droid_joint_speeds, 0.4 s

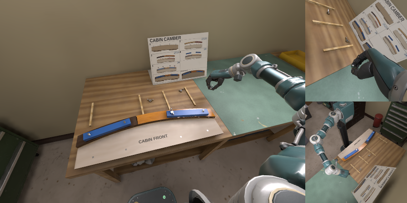R joints 76 72 -85 61 123 -58 -61, 564 -492 75, 0 1 -100, 80 61 1, 6, tips 15 34 125, 23 53 125, 6 58 126, -9 40 60, -21 40 54. Torso joints 713. Base. Head -13 50. Camera 129 -24 571, 63 -14 -77, -23 -97 0

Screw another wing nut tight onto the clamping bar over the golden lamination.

[0.14, 0.66, -0.05, 1.44, -1.06, 0.43, 1.94, 1.00, 0.002, 0.009, -0.004, 0.000, -0.004, -0.001, 0.001, -0.005, -0.002, -0.002, 0.004, -0.005, 0.000, 0.002, -0.005, 0.000, 0.000, 0.000, -0.002, 0.00, 0.00]
